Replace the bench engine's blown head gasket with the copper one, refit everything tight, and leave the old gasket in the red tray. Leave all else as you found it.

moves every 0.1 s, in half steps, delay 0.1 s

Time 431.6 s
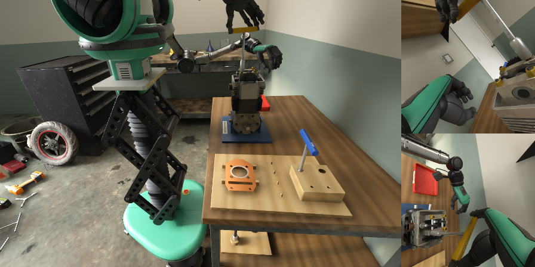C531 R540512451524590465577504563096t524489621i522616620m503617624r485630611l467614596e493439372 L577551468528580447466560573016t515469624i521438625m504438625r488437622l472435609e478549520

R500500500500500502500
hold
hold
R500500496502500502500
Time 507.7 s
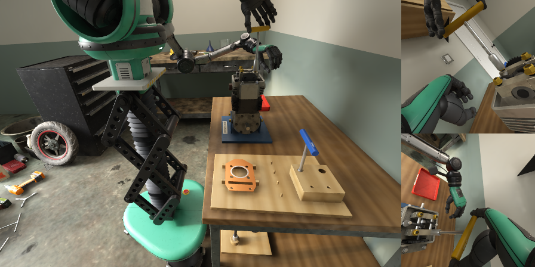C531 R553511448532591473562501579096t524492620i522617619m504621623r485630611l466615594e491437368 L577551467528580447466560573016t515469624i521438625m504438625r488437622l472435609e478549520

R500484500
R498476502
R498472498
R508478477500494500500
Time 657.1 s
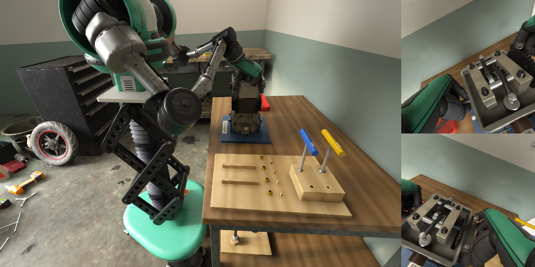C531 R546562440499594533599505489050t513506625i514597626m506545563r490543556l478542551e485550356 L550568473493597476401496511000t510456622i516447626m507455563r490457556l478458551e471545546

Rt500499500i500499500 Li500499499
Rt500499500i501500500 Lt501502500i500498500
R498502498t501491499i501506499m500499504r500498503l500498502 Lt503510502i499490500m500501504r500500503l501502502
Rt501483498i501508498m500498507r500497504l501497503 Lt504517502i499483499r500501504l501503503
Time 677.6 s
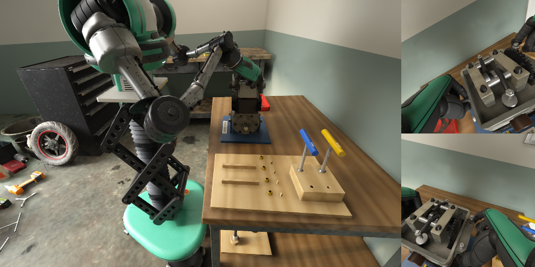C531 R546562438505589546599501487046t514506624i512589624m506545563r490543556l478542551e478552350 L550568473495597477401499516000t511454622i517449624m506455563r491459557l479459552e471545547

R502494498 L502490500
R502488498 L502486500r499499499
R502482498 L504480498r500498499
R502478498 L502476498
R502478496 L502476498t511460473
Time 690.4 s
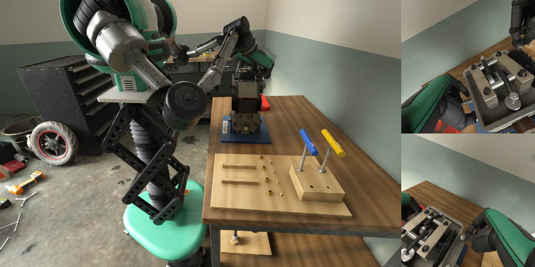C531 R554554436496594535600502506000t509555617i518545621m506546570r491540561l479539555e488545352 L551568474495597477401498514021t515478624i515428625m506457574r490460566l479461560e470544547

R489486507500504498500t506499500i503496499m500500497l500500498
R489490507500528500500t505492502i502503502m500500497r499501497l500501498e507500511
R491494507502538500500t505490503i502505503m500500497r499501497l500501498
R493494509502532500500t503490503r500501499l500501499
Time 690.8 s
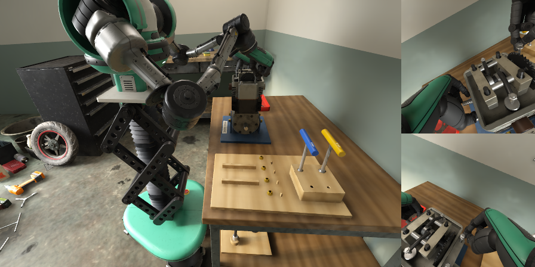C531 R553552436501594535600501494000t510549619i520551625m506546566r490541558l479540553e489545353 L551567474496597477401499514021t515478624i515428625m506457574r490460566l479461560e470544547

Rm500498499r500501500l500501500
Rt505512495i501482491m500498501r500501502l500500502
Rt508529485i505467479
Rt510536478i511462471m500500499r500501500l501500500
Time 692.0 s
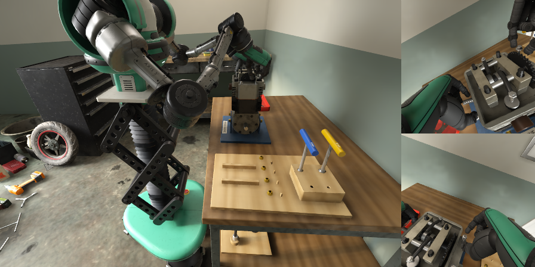C531 R553551436503593535599501487010t513529624i515565625m506545572r490541564l479540557e490545355 L550567474496597477401499514021t515478624i515428625m506457574r490460566l479461560e470544547

Rl500500502
Rr500499501
Rm500499501
Rt500501499r500499501
Rm500499501
hold
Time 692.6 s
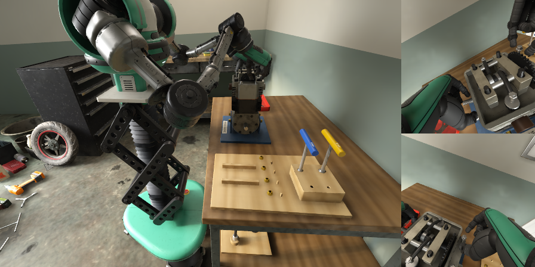C531 R553552436503593535599501487012t515528624i515566625m506544574r490540566l478539559e490545355 L551567474496597477401499514021t515478624i515428625m506457574r490460566l479461560e470544547

R502500500
R506500501
R508498503
R508498501
R506500499
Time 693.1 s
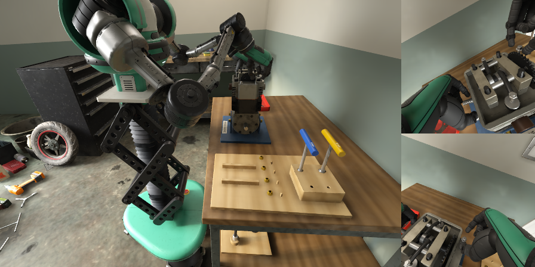C531 R554551437503594535599501487012t515527624i515566625m506543574r490540566l478539559e490545355 L551567474496597477401499514021t515478624i515428625m506457574r490460566l479461560e470544547

R506500499
R506500499
Rt501501500
hold
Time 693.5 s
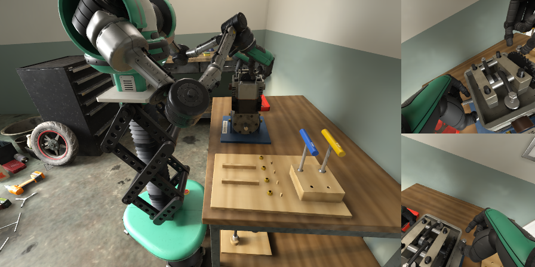C531 R555552437503594535599501487014t514525624i515566625m506543574r490540566l478539559e491545356 L550567474496597477401499514021t515478624i515428625m506457574r490460566l479461560e470544547

R502500500t501503500
R500500500t501504500
R494500501
R492500501t501505500
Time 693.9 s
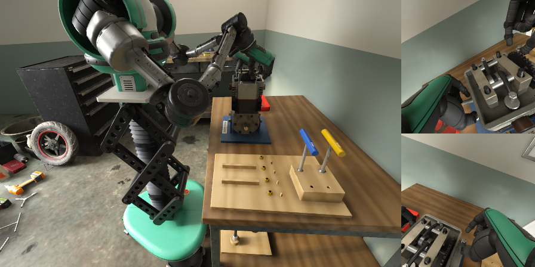C531 R555551437503593535599501487014t515526625i515566625m506543574r490540566l478539559e490545356 L550567474496597477401499514021t515478624i515428625m506457574r490460566l479461560e470544547

Rt500504500
Rt500503500
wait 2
R492500501t500501499
R486500501
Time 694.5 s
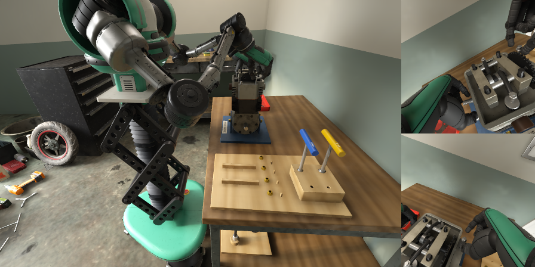C531 R554551437503593535599501487011t515529625i515566625m506543574r490540566l478539559e490545355 L550567474496597477401499514021t515478624i515428625m506457574r490460566l479461560e470544547

R484502501t500500499
R488500501t500498500
R490500501
R494500501
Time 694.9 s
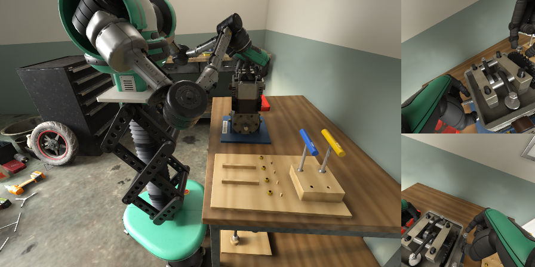C531 R551552437504593535599501487011t515529624i515566625m506543574r490540566l478539559e489546355 L550567474496597477401499514021t515478624i515428625m506457574r490460566l479461560e470544547

R494500501
hold
R496498502
R496498502
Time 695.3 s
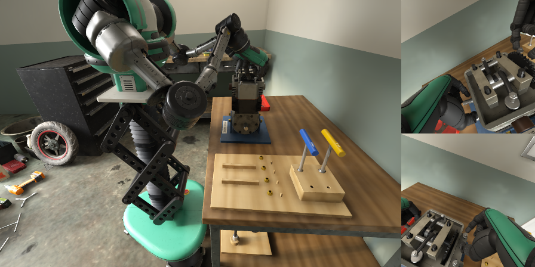C531 R551552437503594535599501487012t515528624i515566625m506543574r490540566l478539559e489546355 L551567474496597477401499514021t515478624i515428625m506457574r490460566l479461560e470544547

hold
R498500500
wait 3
R500494500e497502508 L500494500
R500478500e486504525 L500478500e498484498
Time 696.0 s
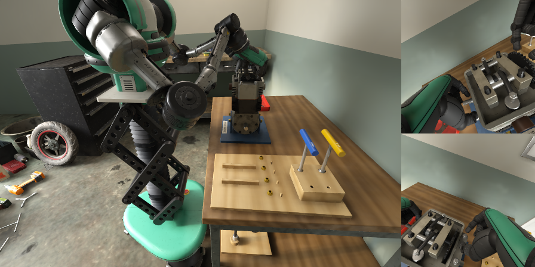C531 R550552437503594535599501487012t515528624i515566625m506543574r490540566l478539559e489546355 L551567474496597477401499514021t515478624i515428625m506457574r490460566l479461560e470544547

R498462500e475500538 L500460500500500498500e495468494
R498452500e472490545 L500450500e495460492
R498456500e470486543 L498456500e493460491
R500470500e472492543 L498470500e495470490
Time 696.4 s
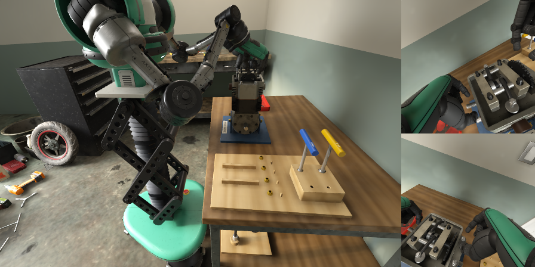C531 R550545437503593536599501487012t515528624i515566625m506543574r490540566l478539559e485546361 L551560474496597477401500514021t515478624i515428625m506457574r490460566l479461560e470539547

Re475506538 Le495486494
L500500500500500502500
R500502500
hold
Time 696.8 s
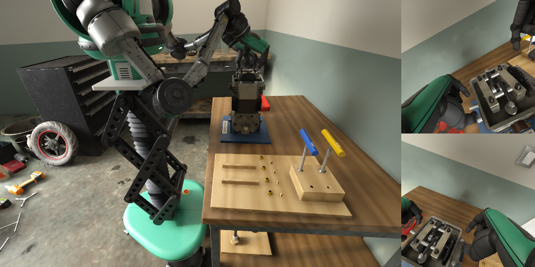C531 R550542437503593535599502487012t515528624i515566625m506543574r490540566l478539559e481546368 L550557474496597477401499514021t515478624i515428625m506457574r490460566l479461560e469535545

hold
hold
R504500496497486490500t500503500i500496500 L513480507t500495500i500505500
R511502491496472478500t500510498i501490498m500500499r500500499 L529460513t500490500i500510500
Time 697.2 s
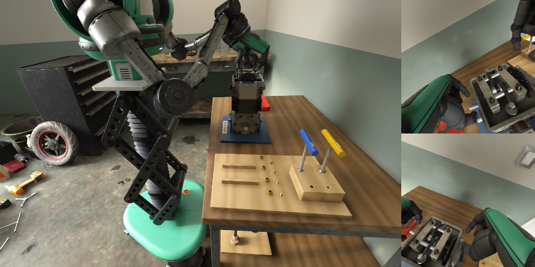C531 R550541437504593535599501487012t515528624i515566625m506543574r490540566l478539559e481546368 L551557474496597477401499514021t515478624i515428625m506457574r490460566l479461560e469535545

R517506486497462470500t500501500i500499500m499500500r499500500 L558450515500504496500t501489498i502511498m500500499r500500499l500500499
R519506486499458468500t500505499i501495499m500500499r500500499 L573456509499510492500t500501500i500501500m500499500r499500500l500499500
R517508488497456466500t502517494i503483494m500500497r500500498l501500498 L568472498496524482500t500499500i500501500r500500501l500500501
R519512492497456466500t500501500i500498500m501500500r500501500l501500500 L551488489492536473500t501488497i501512496m500500499r500500499l500500499
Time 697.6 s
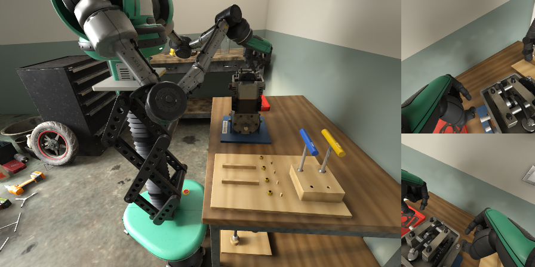C531 R553542435512593535598484510004t515533623i516561625m506543574r490540566l478539559e476546359 L560549477497597477401501517007t516469623i516437624m506457574r490460566l479461559e477534544

R518516496497454466500t499493502i498508502m500500502r500500501 L533500483491542467500t500501500i500501500m500500501r501500500l500501500
R518518500499454466500t499491503m500500502 L520506482491544465500t500499500i500501500r500500499
R518522502499454466500 L516510480491546467500t501486495i502513495m500500498r500500498l500500499
R520524504499456466500 L516512480489546467500t499502501i499498501m499500500r500500501l500499500
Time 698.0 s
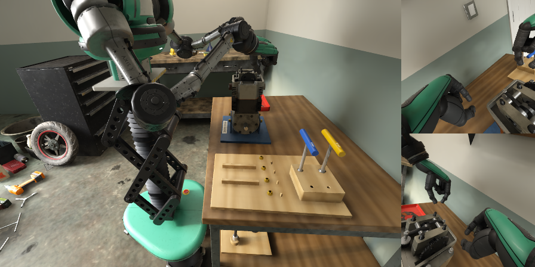C531 R558545435524589539581460542005t515532624i515561625m506544574r490540566l479539559e471543347 L569548473511595469414525545003t516467623i516441624m506456574r490460565l479461559e476534544

R523526506497454466500 L518510480489546467500t500496499i500502499m500500499r499500500l500499500
R523526506497456466500 L518510482489544467500t499508503i498491503m500500501r500500501l500500501
R520522504499460470500 L518510482491544465500i499494502
R516520505500468476500 L518510482491544465500
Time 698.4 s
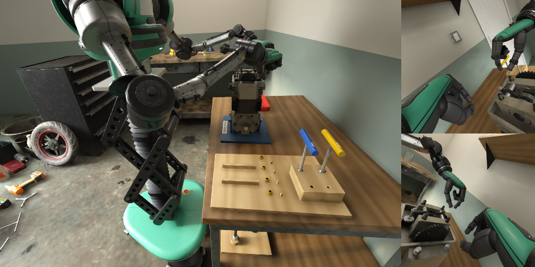C531 R562550436530584545557446562006t515531624i515562625m506544574r490540566l479539559e474537342 L573549469519589459436543563000t515463623i516444623m506456574r490460565l478461559e476536542

R510510503501480484500 L515508483491542469500
L513506485494534474500t500501500
R500498500 L507502489497520484500
hold
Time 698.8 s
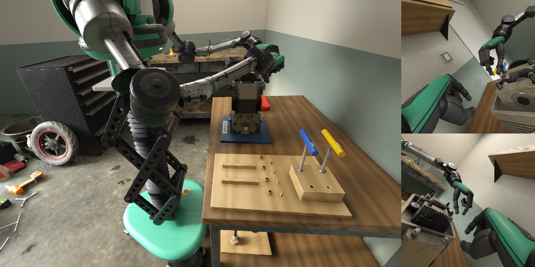C531 R565552436533580550540440569006t515531624i515562625m506544574r490540566l479539559e476535341 L576551465525581447466558574006t515468624i515438625m506456574r490460566l478461560e480540535

hold
L500500502500500500500
hold
hold
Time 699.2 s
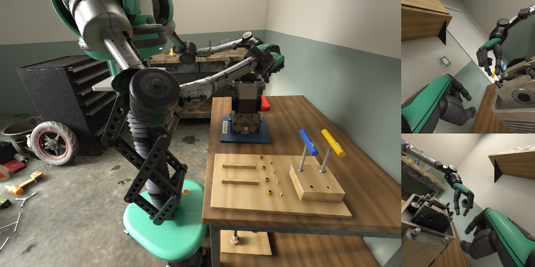C531 R564552436533580550540440569006t515531624i515562625m506544574r490540566l479539559e476535341 L577551465526580446470560574006t515468624i515438625m506456574r490460566l478461560e481540533

R501490484
R499482466498500502500
R495474442494504505500
R488474429491508509500
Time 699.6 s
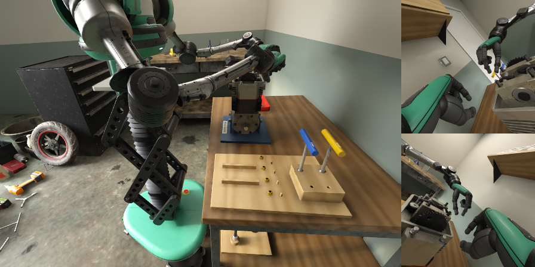C531 R565550433533580550541441569006t515531624i515562625m506544574r490540566l479539559e475534340 L577551465526580446470560574006t515468624i515438625m506456574r490460566l478461560e482540533

R477478420483516516500
R467488421478520522500
R463494427476522524500
R464498435476522524500
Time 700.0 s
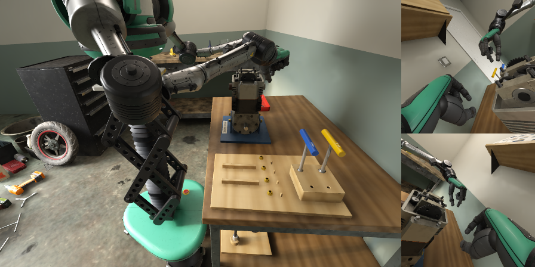C531 R560547418529588538552452570006t515531624i515562625m506544574r490540566l479539559e470526329 L577551465526580446470560574006t515468624i515438625m506456574r490460566l478461560e481540533

R471498448480518520500
R478498462485512515500
R490500479491506509500
R495500492
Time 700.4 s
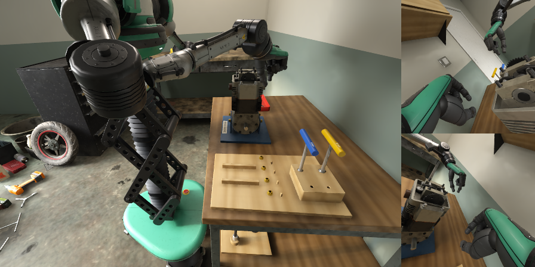C531 R554547407520595523566470568006t515531624i515562625m506544574r490540566l479539559e466520323 L577551465526580446470560574006t515468624i515438625m506456574r490460566l478461560e481540533

hold
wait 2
Rt500499500i500503501
Rt500490502i499513503
Rt500475502i499528502
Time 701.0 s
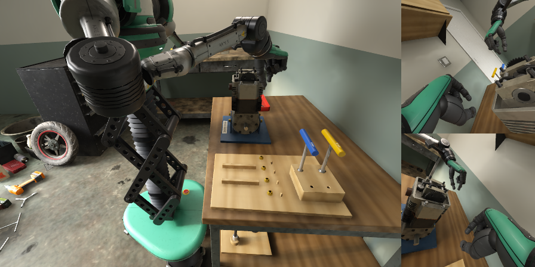C531 R553547406519596521567472568007t515531624i515563625m506544574r490540566l479539559e466519323 L577551465526580446470560574006t515468624i515438625m506456574r490460566l478461560e481540533

Rt500464499i500536498
Rt500468497i501529496
hold
hold
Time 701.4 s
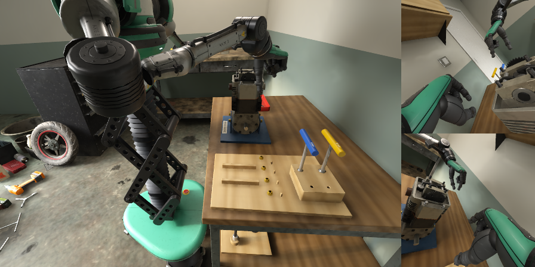C531 R553547406519596521567472569060t515496625i515600625m506543574r490540566l479539559e466519323 L577551465526580446470560574006t515468624i515438625m506456574r490460566l478461560e481540533

Rt500497499
hold
R500510496500502502500t500509501i499495501
R499530490496504504500t500515502i499490502
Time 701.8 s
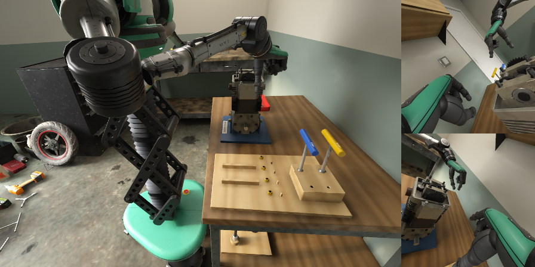C531 R553548405518596521568473568068t515490624i515604624m506543574r490540566l479539559e466519323 L577551465526580446470560574006t515468624i515438625m506456574r490460566l478461560e481540533

R500554482493508509500t500515499i500488501
R500576474489510511500t500511493i500487495
R499590470487512513500t500511486i500489491
R499600466485512515500t501510485i501489484
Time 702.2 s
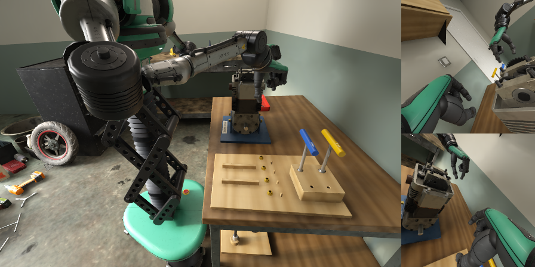C531 R553562401512598513574482565040t515509617i515586620m506543574r490540566l479539559e465522324 L577551465526580446470560574006t515468624i515438625m506456574r490460566l478461560e481540533

R499600468485510513500t501509489i501489487
R499602472487504511500t501512494i501490492
R502604480491492507500i501490498
R507606487494478505500t501507500i501495500
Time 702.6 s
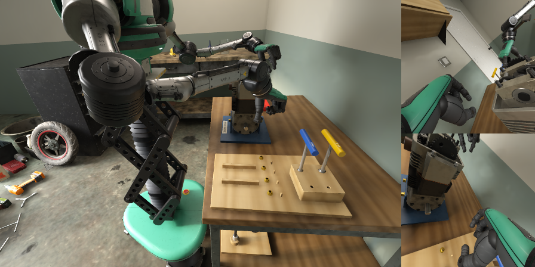C531 R553582395504600505576494565020t516523606i517572608m506543574r490540566l479539559e465527327 L577551465526580446470560574006t515468624i515438625m506456574r490460566l478461560e481540533

R508606495496468502500t501505500i501495500
R510604499498464500500t500499500i500498499
R508600499500466500500t500505497i502489495m500500498r500500498l500500499
R506592499500470498500t500499500i500498500m499500500r499500500l500500501
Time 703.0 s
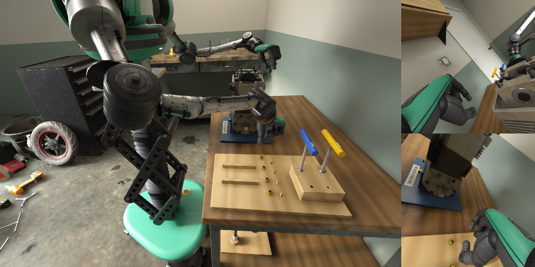C531 R555604394502600504560496580013t517527606i518565606m506543574r490540566l479539559e470533334 L577551465526580446470560574006t515468624i515438625m506456574r490460566l478461560e481540533

R504576500500480498500t500501500i500499501m500500501r500500501
R502558500t501509497i501493498m500500499r500501499l500500499
R500536498t500501501i499501501m500500501r500501500l500499500
R500516500m500500501r500500501
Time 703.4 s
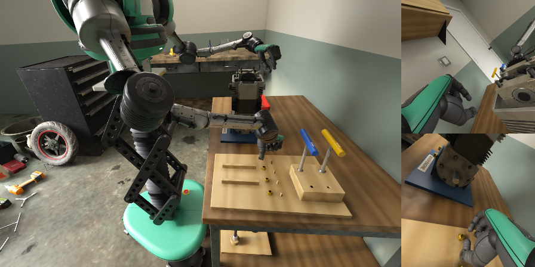C531 R555615394502600504552495585004t517532604i518560605m506543573r490541565l479539559e472537340 L577551465526580446470560574006t515468624i515438625m506456574r490460566l478461560e481540533

Ri499506502r500500501l500500501
R500498500500498500500
hold
hold
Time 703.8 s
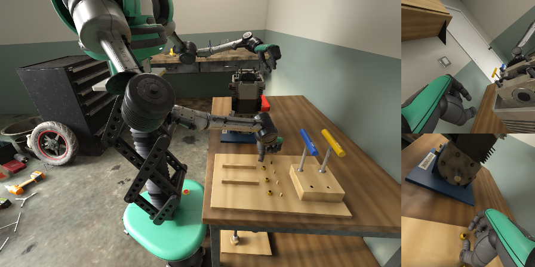C531 R555617394502600504552495585011t517528607i517566608m506543575r490541566l478539560e472537341 L577551465526580446470560574006t515468624i515438625m506456574r490460566l478461560e481540533

R500508502500496500500
R498516504500492498500
R498520504
R500518500
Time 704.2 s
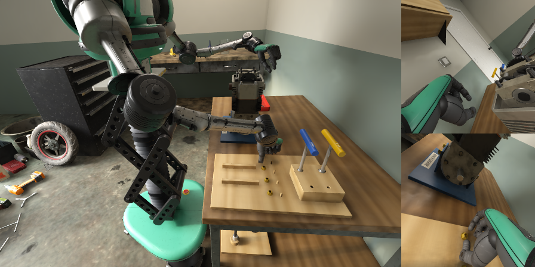C531 R555619395503600504549495587011t517528607i517566608m506543575r490541566l478539560e473538343 L577551465526580446470560574006t515468624i515438625m506456574r490460566l478461560e481540533

R500510500
hold
hold
L500500500
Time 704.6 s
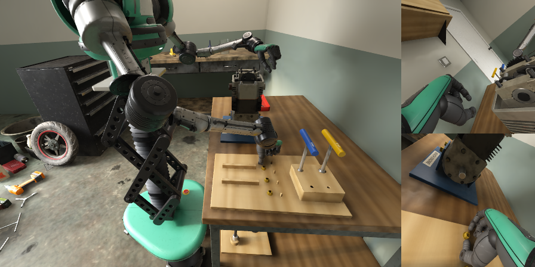C531 R555620395503600504549495587011t517529606i517566608m506543575r490541566l478539560e473539343 L577551465526580446470560574006t515468624i515438625m506456574r490460566l478461560e481540533

Rt501499500
Rt501504500i501496500
Ri501495500
Ri500495500
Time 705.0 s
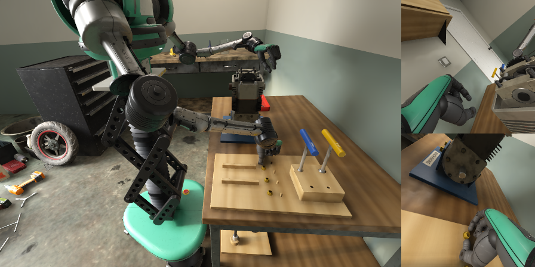C531 R555620395503600504549495587007t517531606i518563608m506543575r490541566l478539560e473539343 L577551465526580446470560574006t515468624i515438625m506456574r490460566l478461560e481540533

Ri500495500
R500502500t500502500i500495500
Ri501495500
Rt500499500i500499500
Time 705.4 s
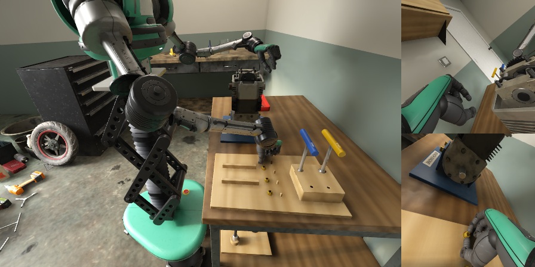C531 R555620395503600504549495587003t518532606i518558608m506543575r490541566l478539560e473539343 L577551465526580446470560574006t515468624i515438625m506456574r490460566l478461560e481540533

Rm500500498r500500498l501500498
Ri500500499m500500497r500500497
Rt500502500i500499500l500500498
Rm500500498r500500498
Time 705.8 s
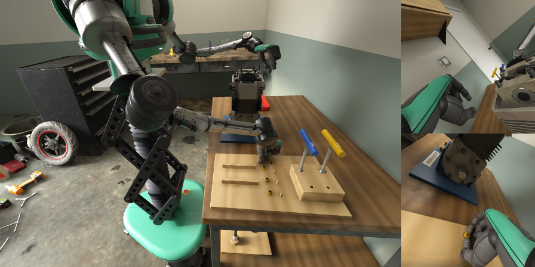C531 R555620395503600504549495587003t518532606i518558607m506543572r490541564l479539558e473539344 L577551465526580446470560574006t515468624i515438625m506456574r490460566l478461560e481540533

hold
hold
R500496500
R498488500
R500480500
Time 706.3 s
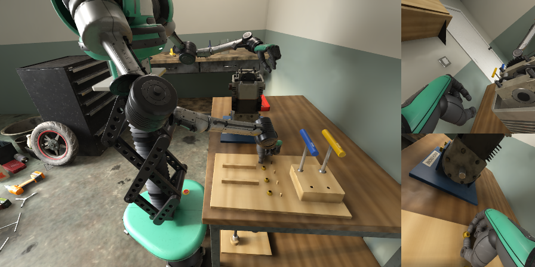C531 R555620395503600504549495587003t518533606i518559608m506543571r490541563l478539557e473539343 L577551465526580446470560574006t515468624i515438625m506456574r490460566l478461560e481540533

R500478498
R500474500
R500474500e503484486
R500480500
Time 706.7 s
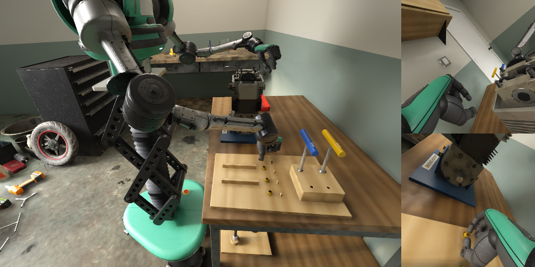C531 R555616395503600504549495587003t518533606i518559608m506543571r490541563l478539557e472537341 L577551465526580446470560574006t515468624i515438625m506456574r490460566l478461560e481540533

hold
R498500500500500502500
R500500500
hold
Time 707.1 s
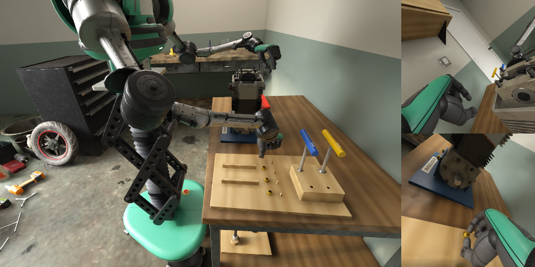C531 R555614395503600504549495587003t518533606i518559608m506543571r490541563l478539557e473536340 L577551465526580446470560574006t515468624i515438625m506456574r490460566l478461560e481540533

R503488506
R508470517
R513446533
R516426549
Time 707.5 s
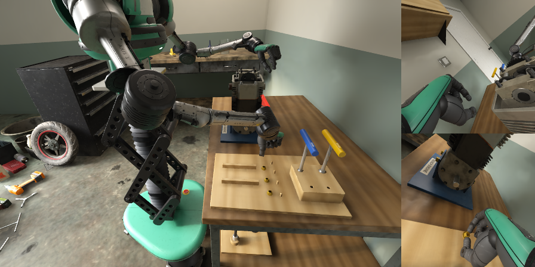C531 R556610397502600504549495587003t518533606i518559608m506543571r490541563l478539557e474534339 L577551465526580446470560574006t515468624i515438625m506456574r490460566l478461560e481540533

R513410553500496500500
R505400552500494500500
R496396545500490500500
R485394539500486500500
